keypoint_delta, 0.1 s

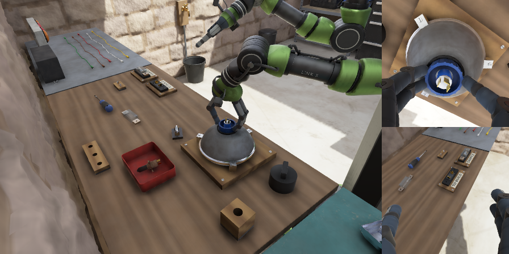R 40 306 1002, -70 65 30, 39 0 92, 126, tips 0 -75 146, 12 74 147, -12 74 147. L 82 460 637, 1 100 -2, -86 2 50, 47, tips 0 32 145, 12 -33 146, -12 -33 147. Camera 589, -4 59 80, 100 7 0

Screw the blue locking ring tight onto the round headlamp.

R500500500 L500500500515500496484501504t500479494i500518495m500518495
